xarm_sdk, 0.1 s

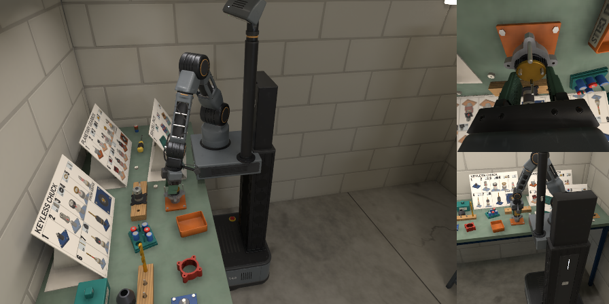R 296 274 88, 19 5 -98, -17 99 1, 45. Base. Camera 253 1312 915, -16 -83 -54, -98 19 1
arm.set_servo_cartesian([295.5, 273.9, 88.3, 179.2, 11.5, -170.5])
arm.set_gripper_position(410)
base.move(0.0, 0.0, 0.0)

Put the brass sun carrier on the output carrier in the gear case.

arm.set_servo_cartesian([295.5, 274.0, 88.2, 179.1, 11.5, -170.5])
arm.set_gripper_position(546)
base.move(0.1, 0.0, 0.0)
